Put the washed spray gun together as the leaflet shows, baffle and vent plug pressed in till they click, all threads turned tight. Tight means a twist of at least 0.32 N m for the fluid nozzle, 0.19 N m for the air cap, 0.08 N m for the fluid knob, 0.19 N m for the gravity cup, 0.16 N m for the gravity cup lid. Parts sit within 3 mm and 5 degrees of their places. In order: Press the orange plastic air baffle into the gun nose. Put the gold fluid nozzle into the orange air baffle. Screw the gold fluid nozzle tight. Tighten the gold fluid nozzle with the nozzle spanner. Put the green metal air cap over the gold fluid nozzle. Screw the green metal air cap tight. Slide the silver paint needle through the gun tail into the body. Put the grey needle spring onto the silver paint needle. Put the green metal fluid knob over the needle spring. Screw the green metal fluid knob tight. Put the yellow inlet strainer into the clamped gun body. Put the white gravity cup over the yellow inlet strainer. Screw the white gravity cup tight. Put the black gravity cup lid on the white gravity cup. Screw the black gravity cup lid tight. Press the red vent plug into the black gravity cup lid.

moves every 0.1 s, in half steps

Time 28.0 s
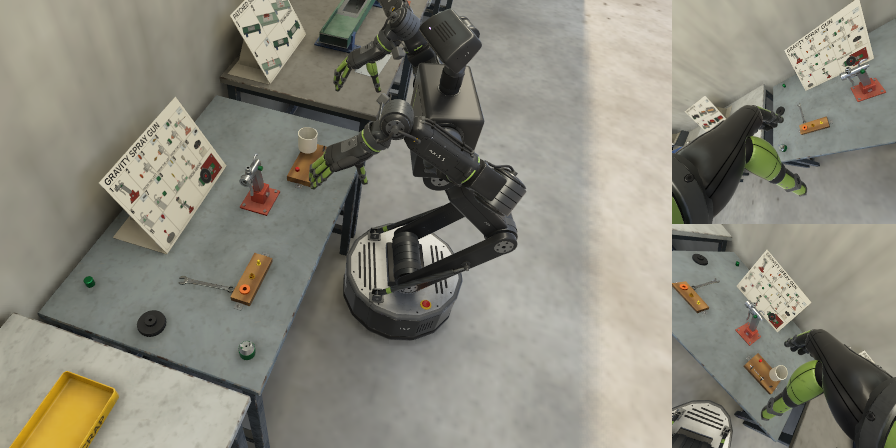C550 R529714555500600499400500502096t515488623i521606624m504606625r487607622l472604602e547673632 L514710457501600500600499498096t515512623i521394624m504394625r487393622l472396602e603697440

R499498502 L499498502
R499494502 L499494502
R501484502e501484498 L499482502e500486500
R501468502e501468498 L501468504e501470498
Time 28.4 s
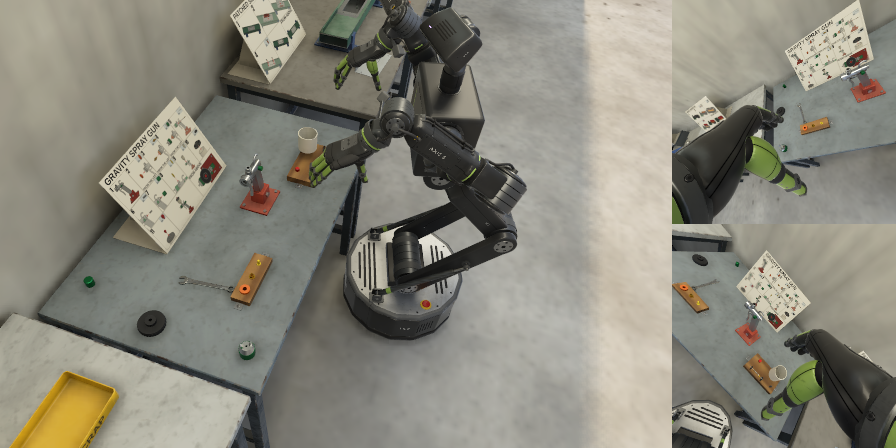C550 R529711555500600500400500502096t515488623i521606624m504606625r487607622l472604602e547672632 L514707457501600501600499498096t515512623i521394624m504394625r487393622l472396602e603696440

R499454504e501458498 L501454504e500458500
R499450504e501458498 L499448502e499456502
R499450502e501458496 L499450502e498456501
R501456502e501458496 L499456502e500460500
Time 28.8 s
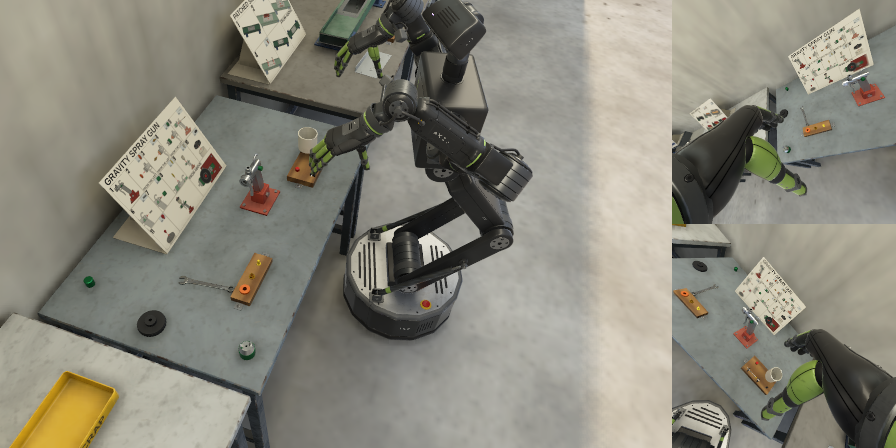C550 R529701555500600499400500502096t515488623i521606624m504606625r487607622l472604602e547663632 L514697457501600500600499498096t515512623i521394624m504394625r487393622l472396602e602686441

R501460502e501458498 L501458502e501462498
R501460502e499458498 L501458502e501460498
R499458502e499458498 L501456502e501460498
R499458502e499458498 L499458502e501460498
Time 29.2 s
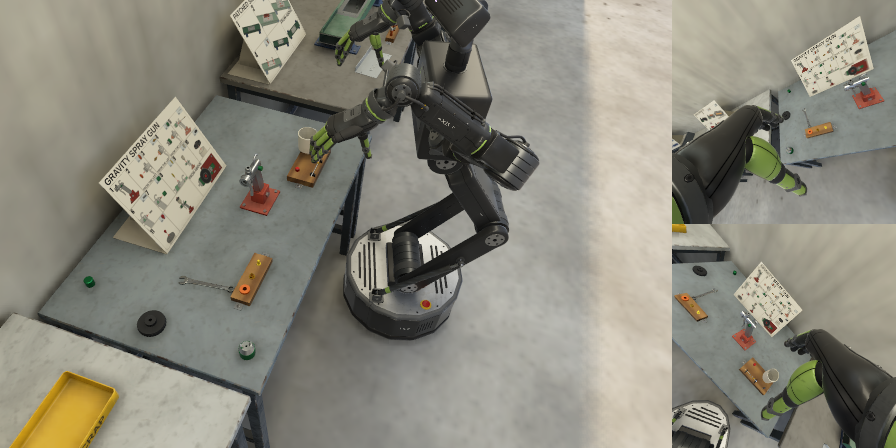C550 R529692555500600500400500502096t515488623i521606624m504606625r487607622l472604602e547654632 L514688457501600500600499498096t515512623i521394624m504394625r487393622l472396602e603677441

R499460502e501458498 L499458502e501462498
R501466502e498460499 L501464502e501466496
R501478502e496470499 L501478502e502478494
R501492502
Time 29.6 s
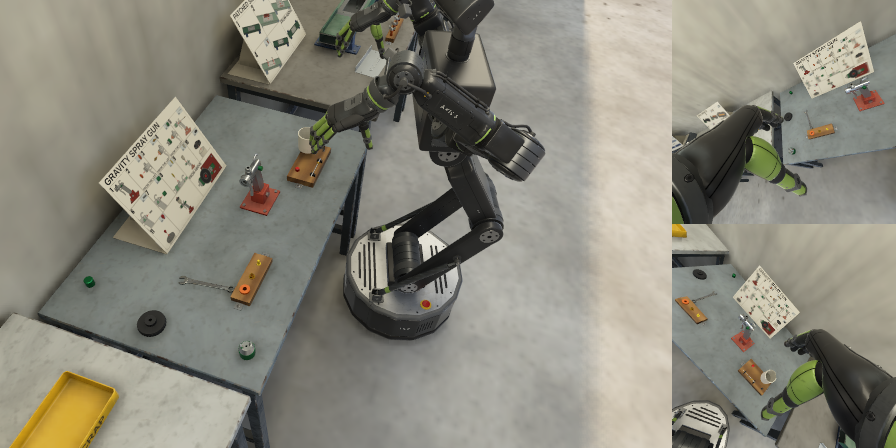C550 R529686555500600500400500502096t515488623i521606624m504606625r487607622l472604602e547645632 L514682457501600500600499498096t515512623i521394624m504394625r487393622l472396602e603669440

hold
hold
hold
hold
B500502499
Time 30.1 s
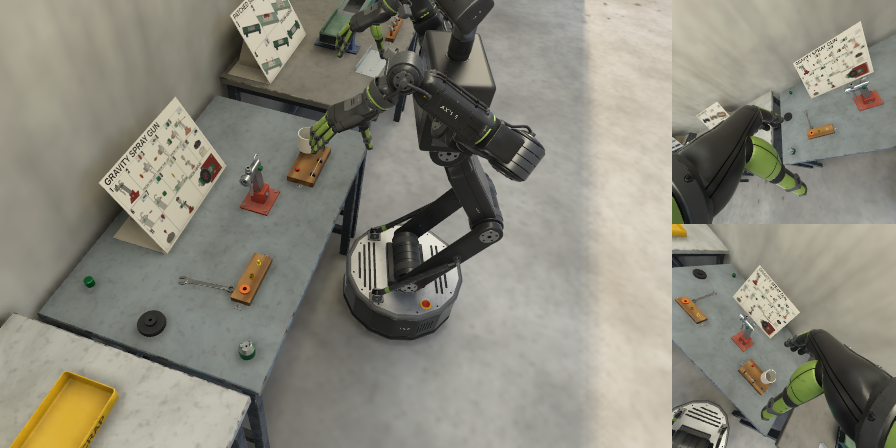C550 R529687555500600500400500502096t515488623i521606624m504606625r487607622l472604602e547645632 L514683457501600500600499498096t515512623i521394624m504394625r487393622l472396602e603669440

B501507496
B502514492
B503523488
B504531484
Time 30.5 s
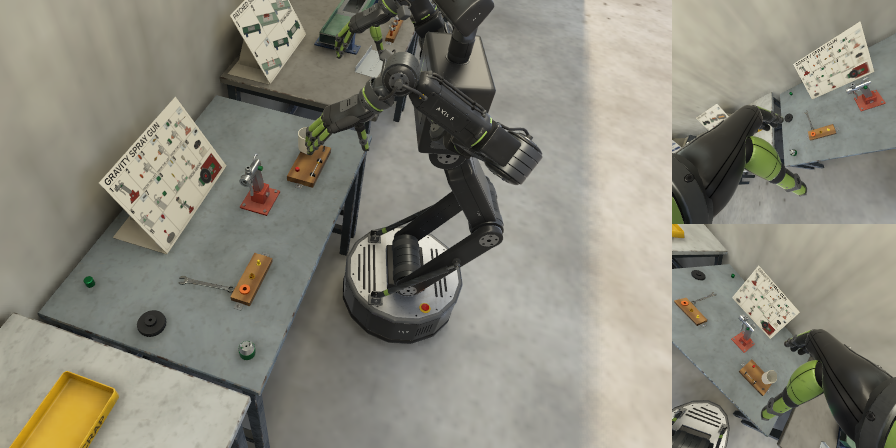C550 R528686552499600499400500504096t515488623i521606624m504606625r487607622l472604602e548645627 L511682454501600500600499496096t515512623i521394624m504394625r487393622l472396602e599669434

B506538480
B507543477
B507548474
B508551472
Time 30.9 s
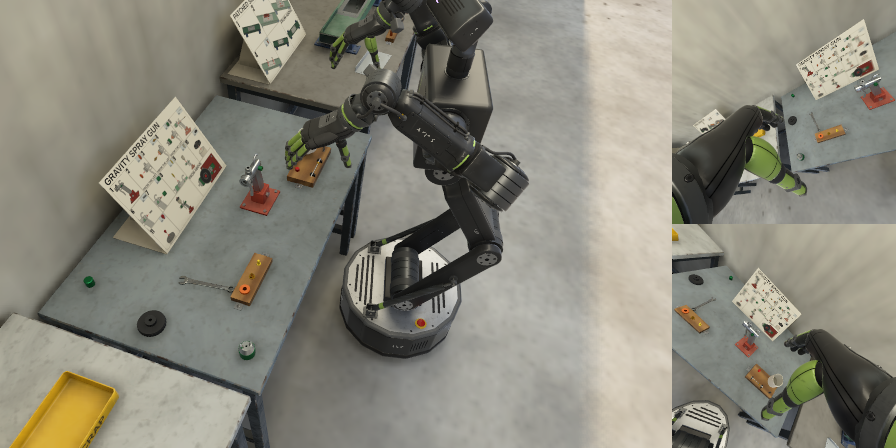C550 R524687538499600500401500511096t515488623i521606624m504606625r487607622l472604602e549645613 L500683441501600500599499489096t515512623i521394624m504394625r487393622l472396602e587669417

B509554470
B509555470
B508555470
R501498504 B508554471
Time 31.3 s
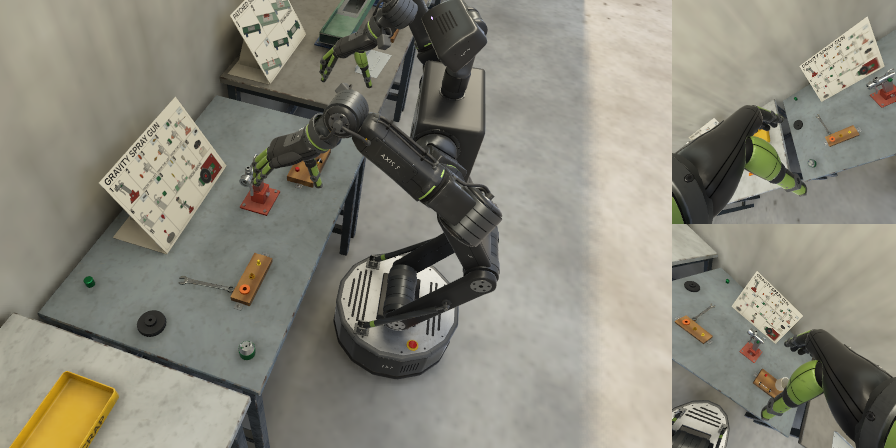C550 R517687521499600500402500520096t515488623i521606624m504606625r487607622l472604602e549645594 L485683427501600500598499480096t515512623i521394624m504394625r487393622l472396602e569669395

B508551472
B507547475
B506543477
B505536480
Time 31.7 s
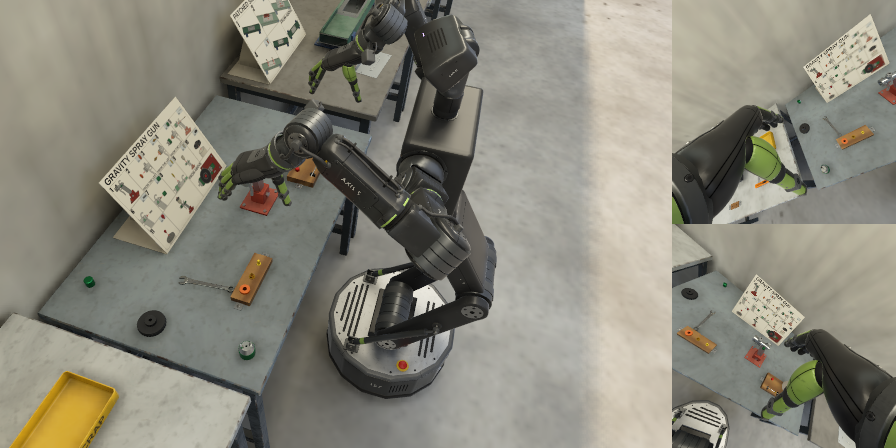C550 R511687509500600500404500526096t515488623i521606624m504606625r487607622l472604602e548645578 L472683417501600500596499473096t515512623i521394624m504394625r487393622l472396602e552669378

B504529484
B503522488
B502515492
hold
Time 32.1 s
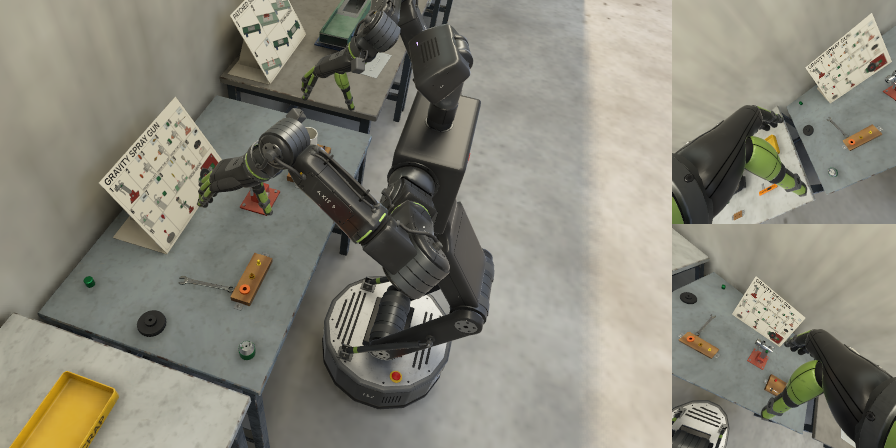C550 R506687501500600500405500531096t515488623i521606624m504606625r487607622l472604602e547645570 L463683411501600500595499469096t515512623i521394624m504394625r487393622l472396602e543669370

hold
hold
hold
hold
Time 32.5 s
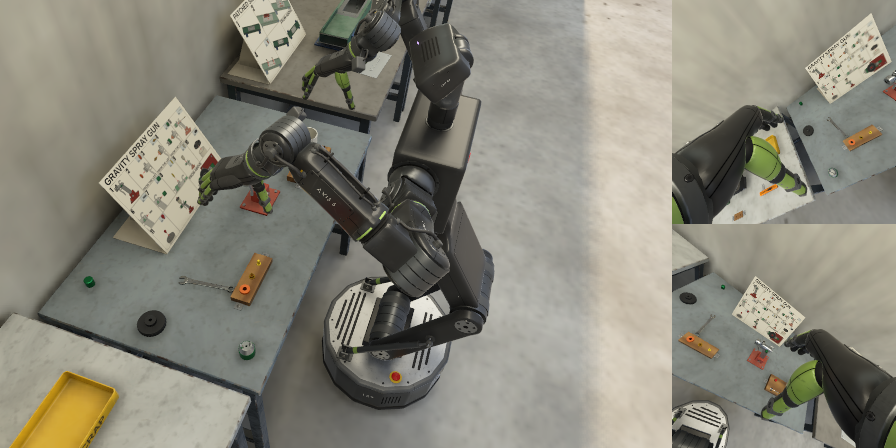C550 R507686502499600499405500531096t515488623i521606624m504606625r487607622l472604602e546645569 L463682412501600500595499469096t515512623i521394624m504394625r487393622l472396602e543669369

hold
hold
Li498500500m500512501r500507501l500501500
Li496500500m500543488r500533498l502518507
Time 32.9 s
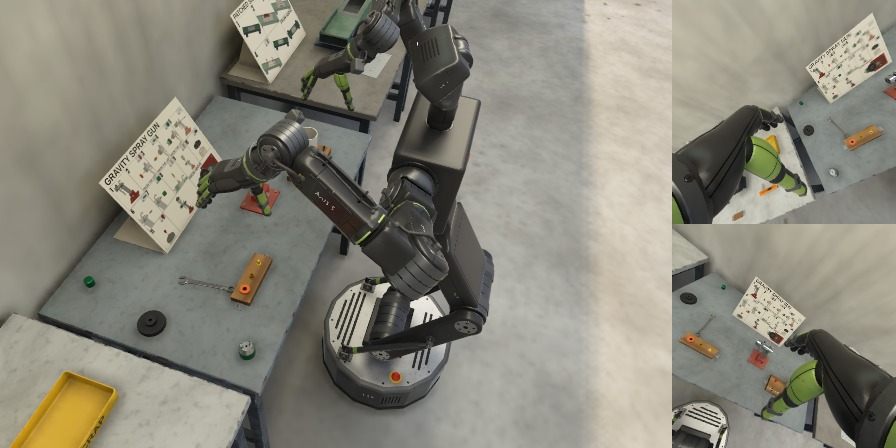C550 R506687501500600500405500531096t515488623i521606624m504606625r487607622l472604602e546645569 L463683411501600500595499469096t515512623i521394624m504397626r487395622l472396602e543669369

Li495500500m501558464r502561474l505549500
Lm502542455r502553453l507562474
Li498500500m502518467r504528453l505541454
Lr502506474l503514463
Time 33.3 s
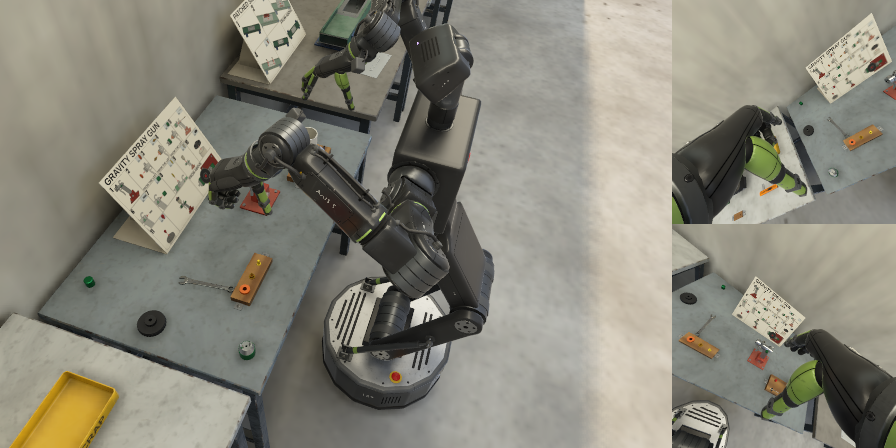C550 R506686501499600500405500531096t515488623i521606624m504606625r487607622l472604602e546645569 L463682411501600500595499469072t515512623i516396624m506455582r490459578l478462579e543669369

Lm500502493r500501492
Lm500500495r500500495l501499493
L503502505t500499500m500500497
L502512509r500500498l500500498
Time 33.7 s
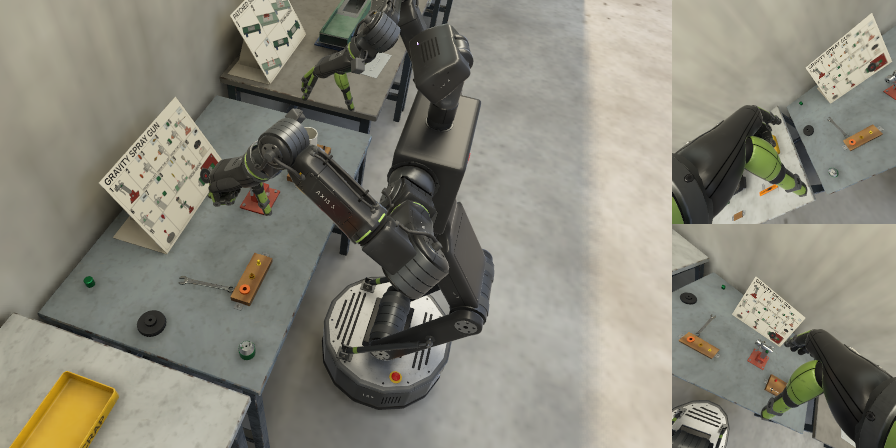C550 R506686501499600500405500531096t515488623i521606624m504606625r487607622l472604602e546645569 L463683411501600500595499469071t515512623i515394624m506456574r490460567l479461560e543669369

L499526510500502500500t500495502i500506502r500500499l500500499
L496546513500504500500t500499501i500502501
L494566519500504500500t500495501i500501500
R501498502 L493580525500506500500t500498500i500501500
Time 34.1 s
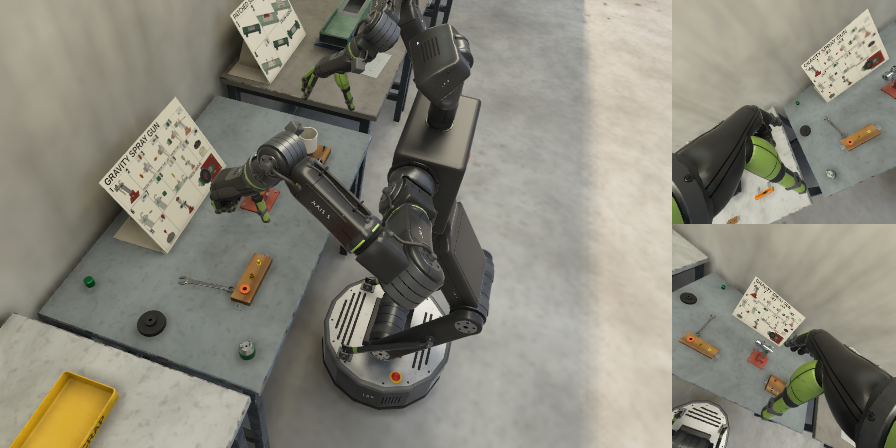C550 R506686501499600500405500531096t515488623i521606624m504606625r487607622l472604602e546645569 L462693414501600500594499467067t515509624i515398625m506457574r490460566l479461560e541675366

L490586526499506502500t500496501i500504501
L490588526499506502500t500480504i500519503m500500498r500499498l500500499e489540486
L492588529500506500500t500497500i500500499m500499500r500499500l500501500
L494588527500506500500i500494498m500500501l500500501
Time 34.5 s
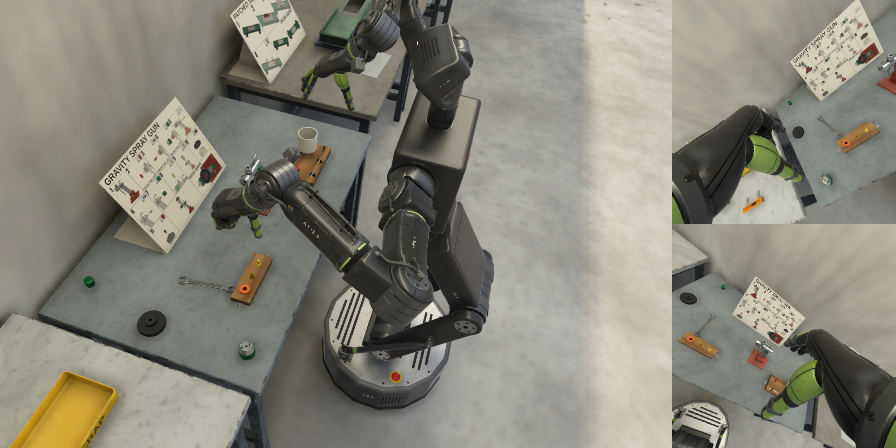C550 R506686501499600500405500531096t515488623i521606624m504606625r487607622l472604602e546645569 L460712420501600500593499462045t515496627i516415628m506456573r490460565l479461559e538684363

L492588527500506500500m500500501r500500501l500500501
L490588526499506502500t500501499i500493498
L492588527499504502500t500496500i500501498
L492588527500504500500i500500498
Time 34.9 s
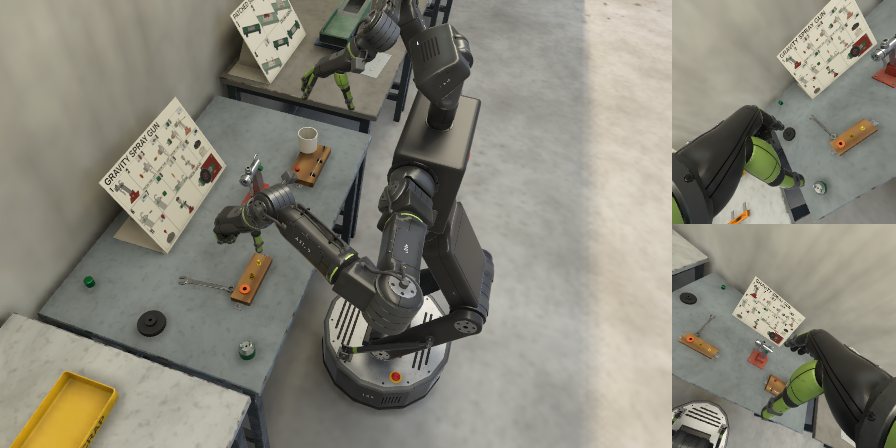C550 R506686501499600500405500531096t515488623i521606624m504606625r487607622l472604602e546645569 L458730424500600500591500459055t515502625i516408627m506456574r490459566l479461560e535689363

L492588527500506500500t500496500i500491498
L492588527499506502500t500496499
L492588527499506502500t500496497
L492588527500506500500t500496494
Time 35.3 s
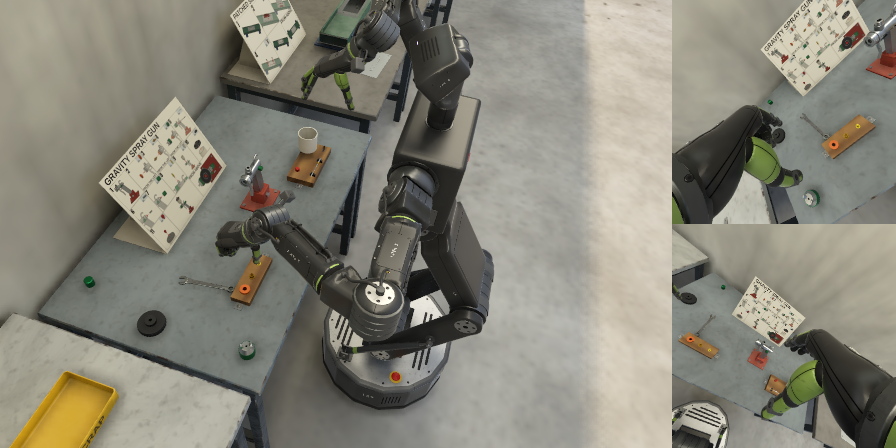C550 R506686501499600500405500531096t515488623i521606624m504606625r487607622l472604602e546645569 L456752431500600500589500454053t515495624i515399625m506456574r490459566l479461560e528697363

L490588526500506500500t500496493
L490586526499506502500t500497494
L492588527499506502500t500495491
L492588527499506502500t500493496i500505501l500500499
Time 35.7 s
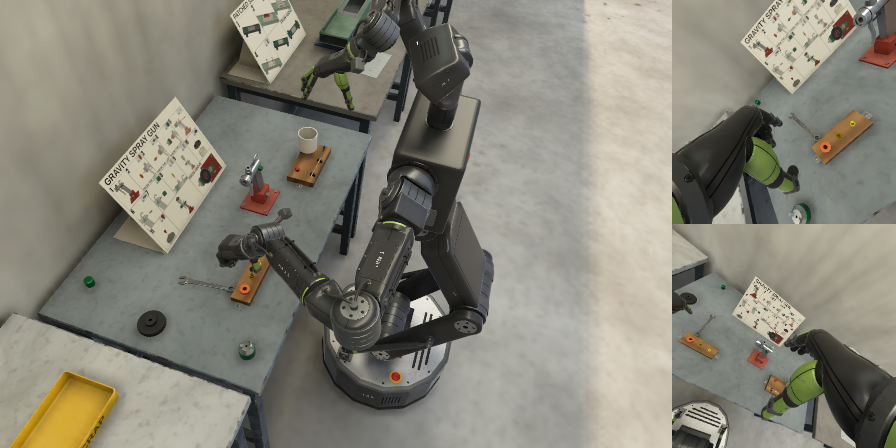C550 R506686501499600500405500531096t515488623i521606624m504606625r487607622l472604602e546645569 L454772436501600500587499450047t516489615i515399625m506456574r490459566l479461560e521711365

L492586527499506502500t500486497i500520503m500500497r500500498l500500498
L493588525499504502500t501496495i500506500m499500500r500501500l501500500
L491586522500504500500t501499494i500500498m500500501r500500501
L494582521500504500500i499493497r500500501l500500501
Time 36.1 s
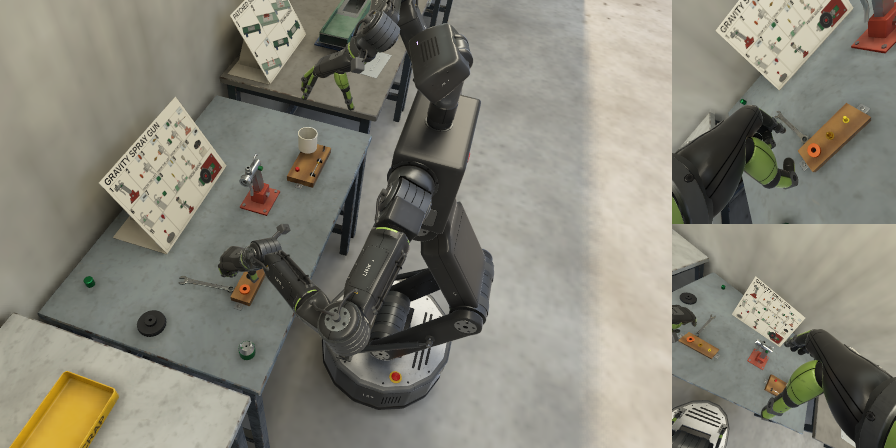C550 R506686501499600500405500531096t515488623i521606624m504606625r487607622l472604602e546645569 L452792442501600500585499447032t516481608i516412628m506456574r490460566l479461559e517727369

L495572517499504502500t500500499i500498497
L499560510t500499500i500505489
L501544504i501510484
L501526502i501510484
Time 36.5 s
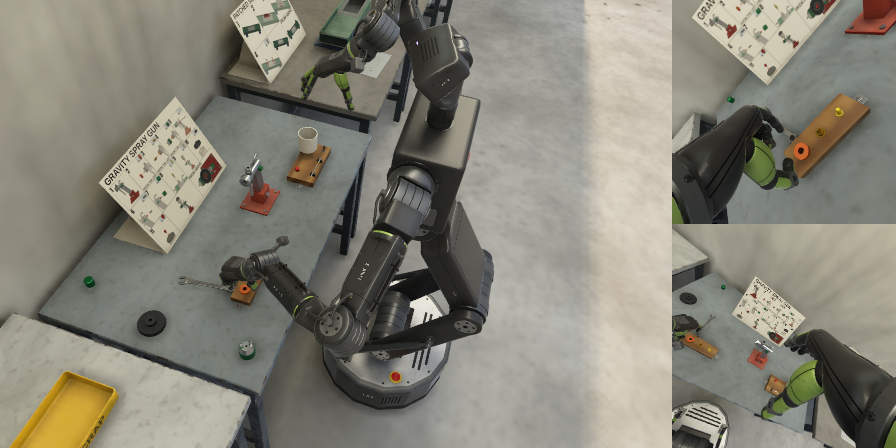C550 R506686501500600500405500531096t515488623i521606624m504606625r487607622l472604602e546645569 L451805444500600500584500445030t517481607i515416620m506456574r490460566l478461560e516736373

L501512502t500497499i500505497
Lt501488497i501510502m500500498r500500498l501500498
Lt500500499i500500499m500500499r499500500l501500500
Lt500492498i501510493m500500498r500500498l500500499
